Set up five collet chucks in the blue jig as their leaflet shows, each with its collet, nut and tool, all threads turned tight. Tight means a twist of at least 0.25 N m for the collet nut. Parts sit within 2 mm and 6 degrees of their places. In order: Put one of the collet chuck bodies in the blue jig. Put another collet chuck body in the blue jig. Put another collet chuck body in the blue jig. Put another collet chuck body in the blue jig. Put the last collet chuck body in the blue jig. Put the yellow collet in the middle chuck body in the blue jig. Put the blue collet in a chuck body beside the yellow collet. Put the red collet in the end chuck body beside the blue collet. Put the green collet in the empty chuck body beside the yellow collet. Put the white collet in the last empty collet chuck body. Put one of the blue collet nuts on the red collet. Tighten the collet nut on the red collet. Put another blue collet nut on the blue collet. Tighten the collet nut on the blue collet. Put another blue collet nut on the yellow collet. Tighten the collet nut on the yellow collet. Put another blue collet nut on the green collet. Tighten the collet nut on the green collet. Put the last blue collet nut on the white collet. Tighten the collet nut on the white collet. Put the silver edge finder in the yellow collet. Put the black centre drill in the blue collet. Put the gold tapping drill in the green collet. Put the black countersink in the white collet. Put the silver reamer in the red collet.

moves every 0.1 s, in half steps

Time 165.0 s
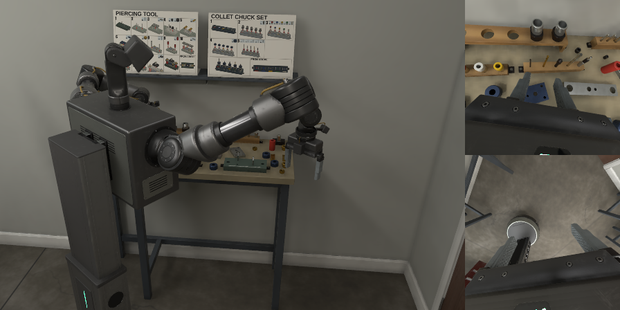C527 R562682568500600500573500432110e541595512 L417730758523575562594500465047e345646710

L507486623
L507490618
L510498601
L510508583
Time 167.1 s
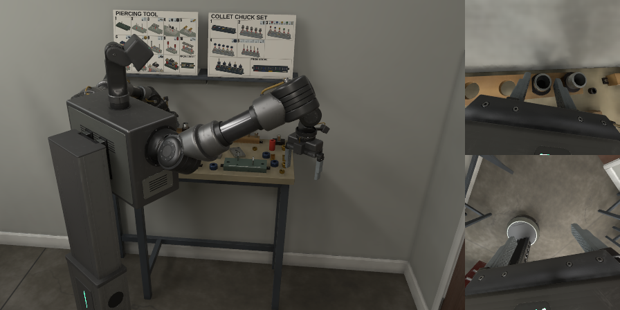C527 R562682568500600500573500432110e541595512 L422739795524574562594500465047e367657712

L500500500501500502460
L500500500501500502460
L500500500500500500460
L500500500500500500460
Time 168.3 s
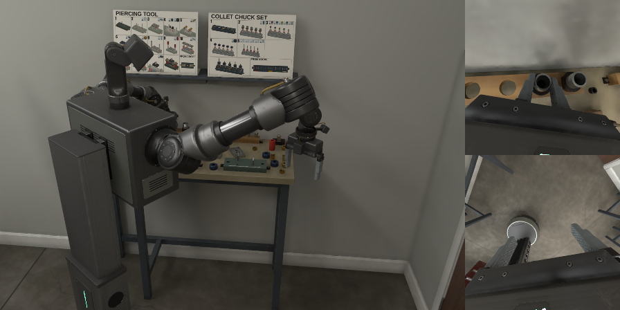C527 R562682568500600500573500432110e541595512 L422738795523575562594500465030e367656712

L501432497
L500416486
L504414463e462444501
L509424441e460444498
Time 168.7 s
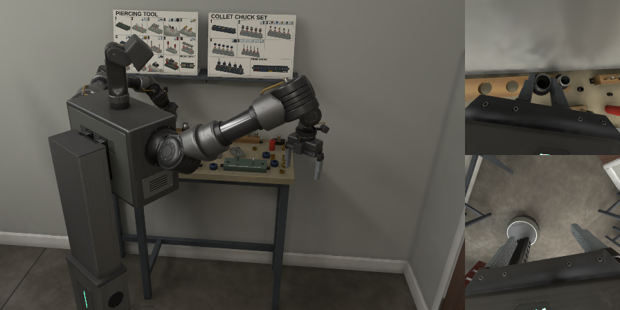C527 R562682568500600500573500432110e541595512 L423723791523575563594500465030e362648713

L513434419
L515438408
L518454397
L518472390
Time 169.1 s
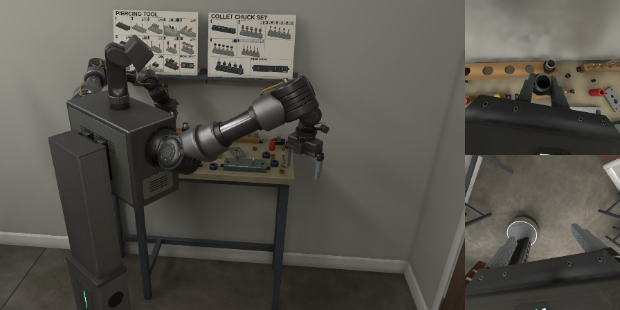C527 R562682568500600500573500432110e541595512 L426713773523574563594500465030e354640712

L517494385
L519506384
L520516386e524498503
L520518386e542494505
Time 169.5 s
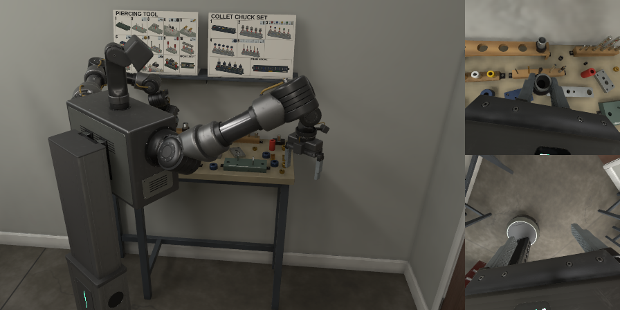C527 R562682568500600500573500432110e541595512 L429715751523574563594500465030e355639712

L519518384e557494505
L519518384e573496504
L518518390e588492502
L517518400e605478495
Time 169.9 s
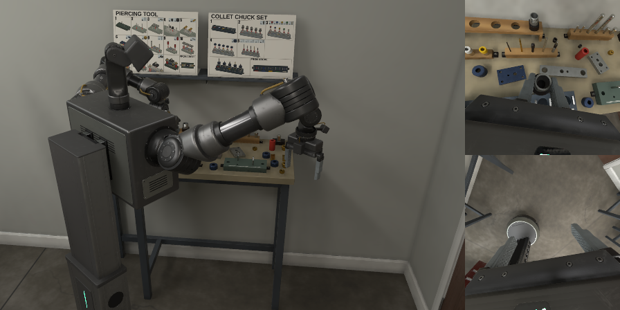C527 R562682568500600500573500432110e541595512 L433719730523574563594500465030e367637713

L513520419e603468489
L509528441e592480487
L502542467e559506492
L500554486e531534499
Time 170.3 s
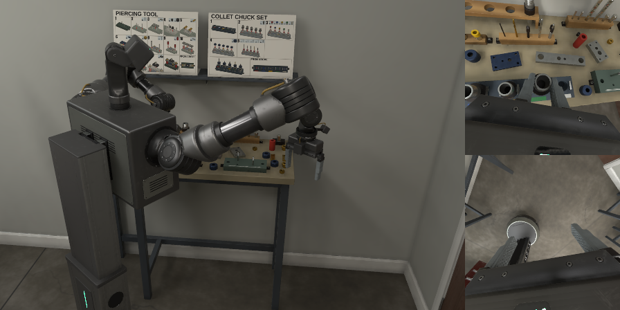C527 R562682568500600500573500432110e541595512 L435725720523574563594500465030e384634711

L498554497e511542502
L497546499e499546506
L499532498
L501520497
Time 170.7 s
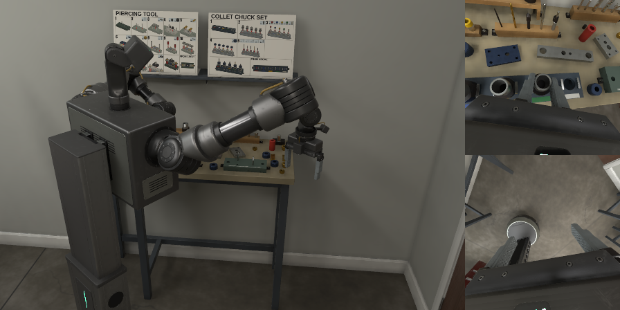C527 R562682569500600500573500432110e541596512 L434734720523574563594500465030e385643711

hold
hold
hold
L497498499
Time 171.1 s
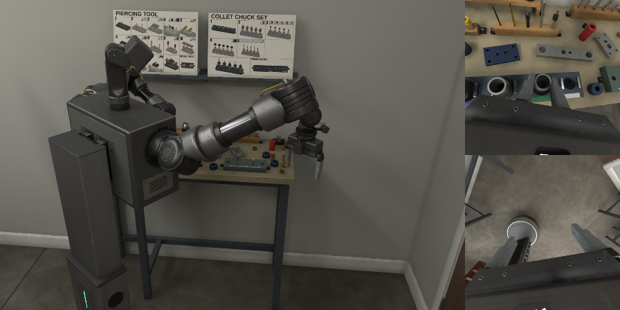C527 R562682568500600500573500432110e541596512 L435735720523575563594500465030e385644711

hold
L499500498502500503500
L500502500502500511500
L502504499502500513500
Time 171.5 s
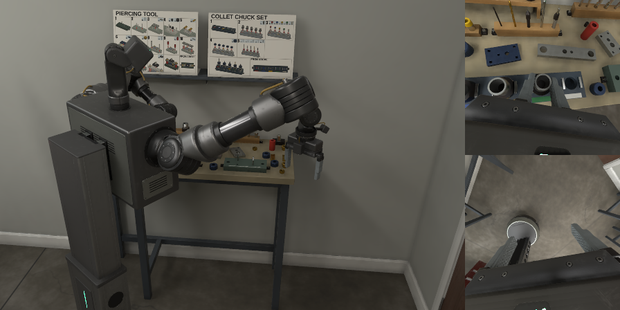C527 R562682568500600500573500432110e541596512 L435736720520575563594504465030e387644711

L504502499
L502504499500500500500
L497506499499500488500
L494506499500500486500
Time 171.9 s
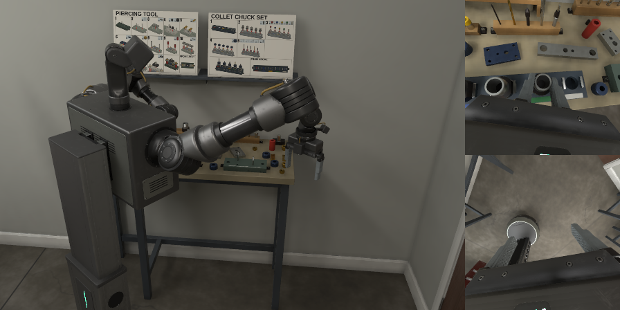C527 R562682568500600500573500432110e541596512 L435737720521575563594503465030e388645711

L494502499501500490500
hold
hold
L500500500499500503514
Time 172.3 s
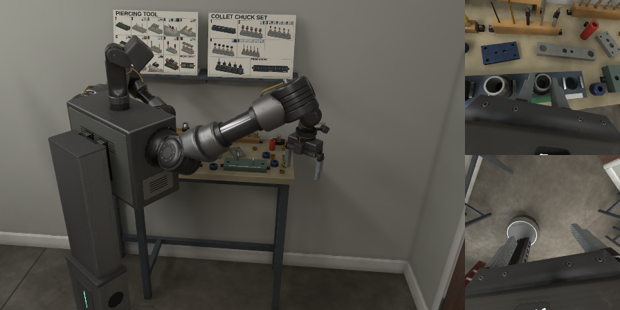C527 R562682568500600500573500432110e541596512 L435738720523574563594500465030e384646712

hold
hold
L497500499
hold
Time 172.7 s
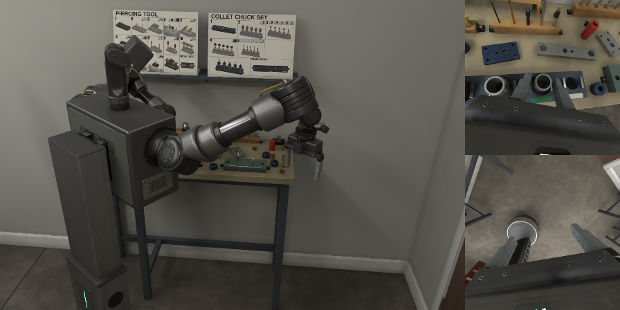C527 R562682568500600500573500432110e541596512 L434738720523574563594500465044e384646712

hold
hold
hold
L500482500
L501464504501498497503
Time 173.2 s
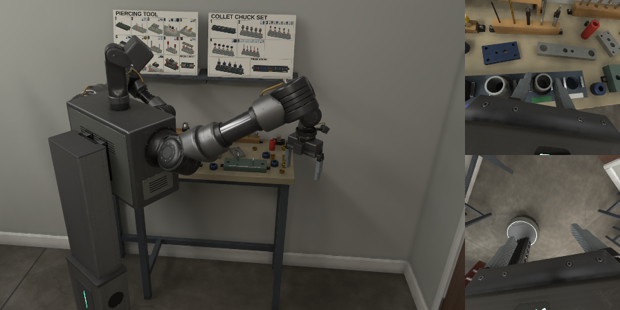C527 R562682568500600500573500432110e541596512 L434737720523574563594501465044e384646712

L501454519
L500460539
L500474565
L502486585e428494505
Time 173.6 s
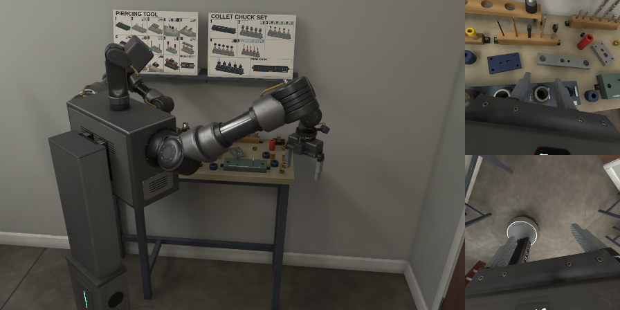C527 R562682568500600500573500432110e541596512 L435729727523574563594500466047e377641712

L501494605e432496502
L504494613
L503494616500502500500
L505492615
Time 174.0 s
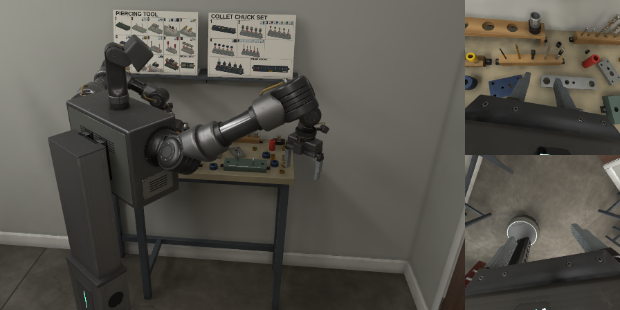C527 R561682568500600500573500432110e541595512 L435728748523574563594500466047e367641713

L503492616
L503494616
L503494616e519504499
L503496609
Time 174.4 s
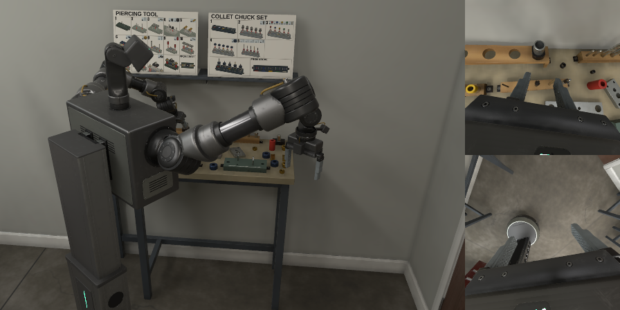C527 R561682568500600500573500432110e541595512 L435727770523574563594500465047e367643713

L506502592
L509514571
L509522549
L507522532
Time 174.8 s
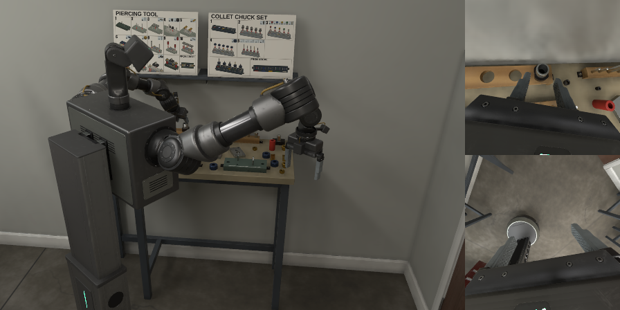C527 R562682568500600500573500432110e541595512 L436729786523574563594500465047e374646713

L504516514
hold
hold
hold
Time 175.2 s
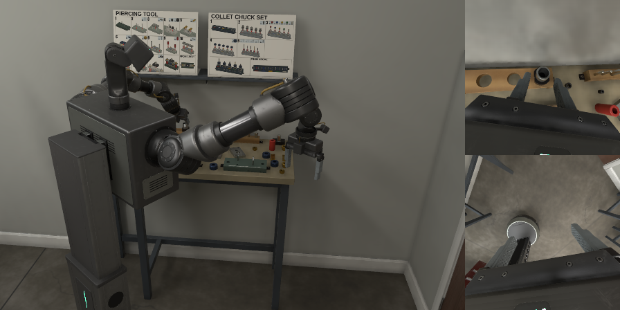C527 R562682568500600500573500432110e541595512 L437731788524574563594500465047e376648713

hold
L504512509
L508524519
L512532525e530542494
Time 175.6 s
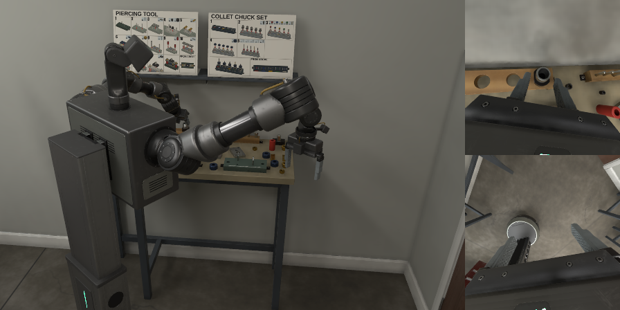C527 R562682568500600500573500432110e541595512 L438733789524574563594500465047e378650712

L512530525
L509526521
L507518514
L503508508
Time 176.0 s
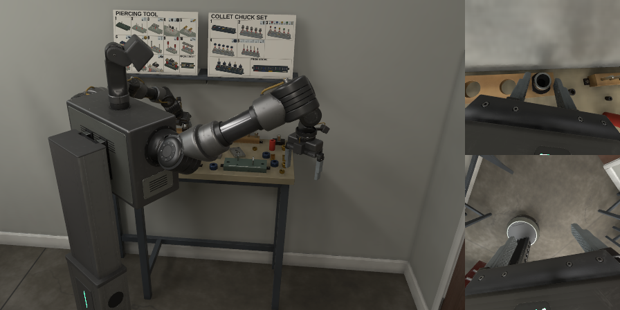C527 R562682568500600500573500432110e541595512 L440738793524574563594500465047e384657711

hold
hold
L498500501500500500460
L500500500500500500460
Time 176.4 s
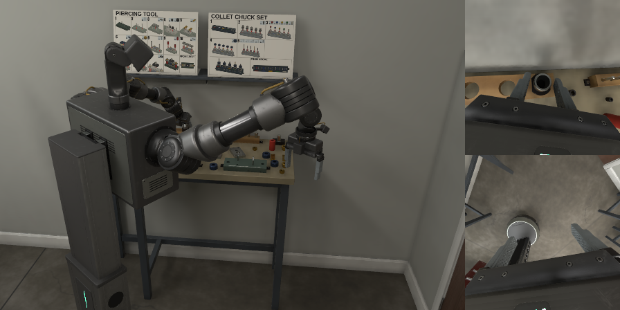C527 R562682568500600500573500432110e541595512 L440739794524574563594500465047e384658711

L500500500500500500460
L500500500500500500460
L500500500500500500470
hold
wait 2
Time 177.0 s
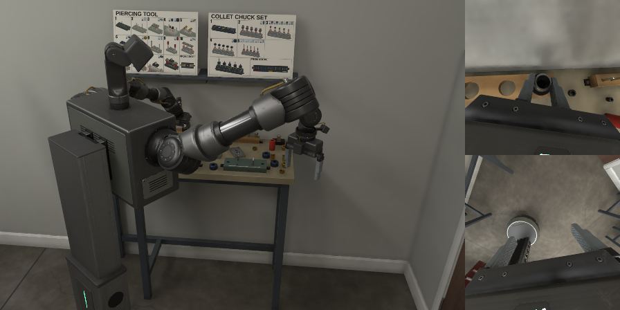C527 R562682568500600500573500432110e541595512 L440739794524574563594500465030e384658711

L500482500
L500460500
L501430497
L503414486
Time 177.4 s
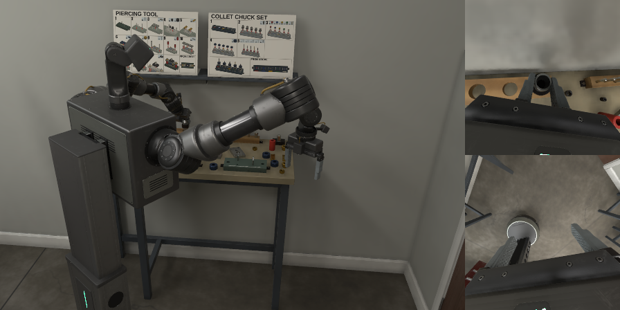C527 R562682569500600500573500432110e541595512 L440731794523574563594500465030e382653712

L506412462
L510420440
L516428420
L518434408
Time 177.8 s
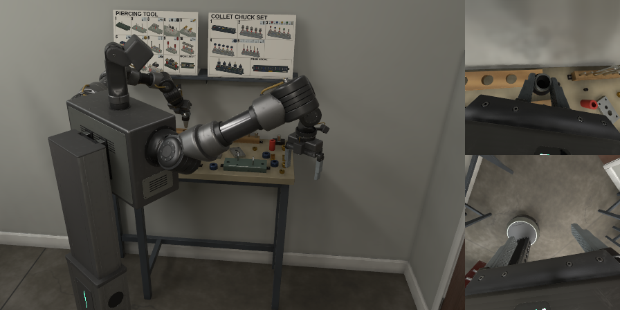C527 R562682568500600500573500432110e541595512 L442716782523574563594500465030e375642713

L519448398e483454499
L521468392
L521490385
L523506383
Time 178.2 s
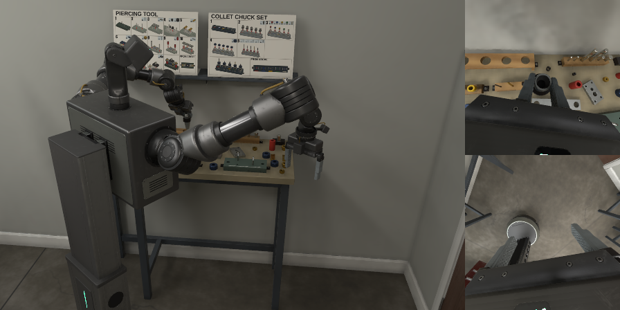C527 R562682568500600500573500432110e541595512 L446712761523574563594500465030e372635712

L523516383
L521520385
L522522382e560502493
L521524385e574500489
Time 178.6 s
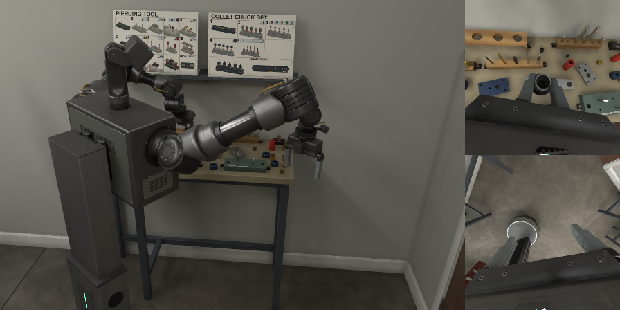C527 R562682568500600500573500432110e541595512 L450716739524574563594500465030e380636712

L520522390e583494483
L520520397e594486475
L516522417e586486474
L512530439e573494475
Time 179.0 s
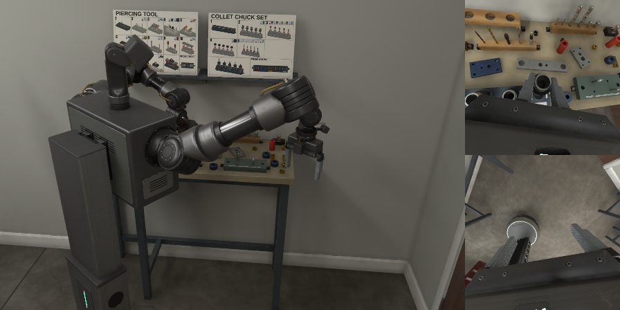C527 R562682568500600500573500432110e541595512 L454720721524574563594500465030e396634708

L504546463e548516485
L500556486e526536495
L498554497e510542501
L499546498e507534500
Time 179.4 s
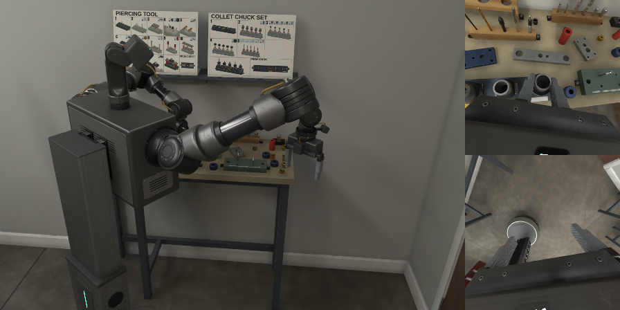C527 R562682568500600500573500432110e541595512 L454731719523574563594500465030e402639706

L499532498e504524499
L501518497e503516501
L499508496e500510500
Le502500499
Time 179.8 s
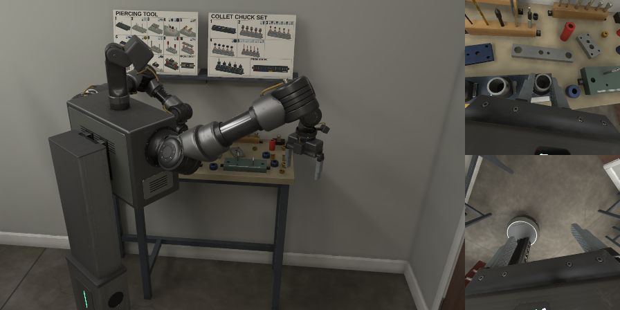C527 R562682568500600500573500432110e541595512 L454735718523574563594500465030e403643706

hold
hold
L500496500
L500498500501500504500
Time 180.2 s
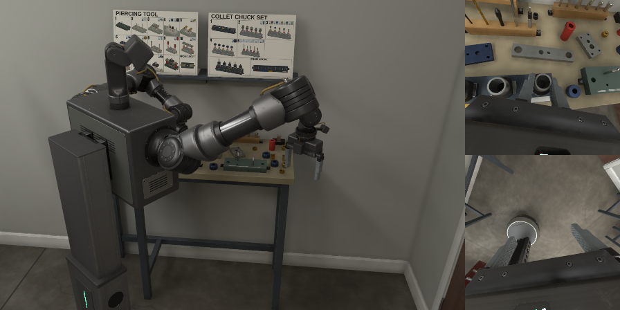C527 R562682568500600500573500432110e541595512 L454735718523574563594500465030e403643706

L500502500501500512500
L502502499502500513500
L503502498
L503502498502500499500
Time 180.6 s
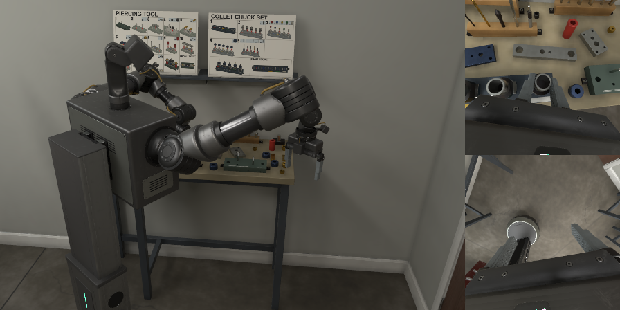C527 R562682568500600500573500432110e541595512 L455736718518576563594507465030e407643705

L496508498499500488500
L494506499499500484500
hold
hold
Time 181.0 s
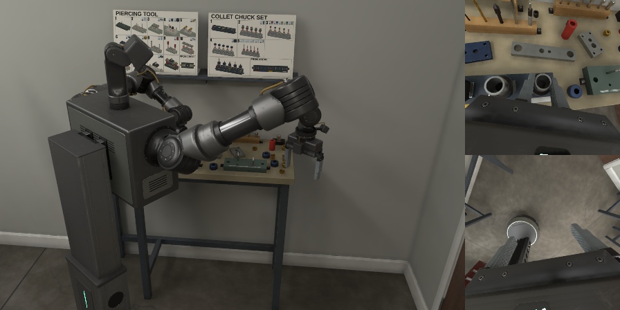C527 R561682568500600500573500432110e541595512 L454737718524574563594499465030e403645706

L499498498
hold
hold
hold
